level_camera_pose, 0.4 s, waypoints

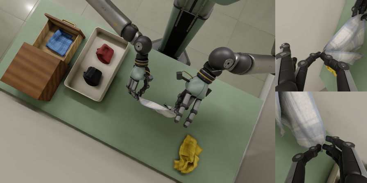R 5 741 90, -7 57 -82, -86 -45 -24, 0, tips 0 -7 142, 23 19 146, 0 10 143, -23 20 146. L 156 605 16, -51 51 -69, 4 82 57, 0, tips 0 6 142, 23 -89 140, 0 -6 148, -23 -78 145. Base. Camera 1783, 0 99 14, 100 0 0
R501685273493557418414455476000t500500500i500500500m500500500r500500500 L539651254449551431504582557000t500500500i500500500m500500500r500500500 B500500500

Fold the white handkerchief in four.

R499683275493560420418451470000t500510495m500486493 L540653255445553435516583553000t500479487i500499500m500542468
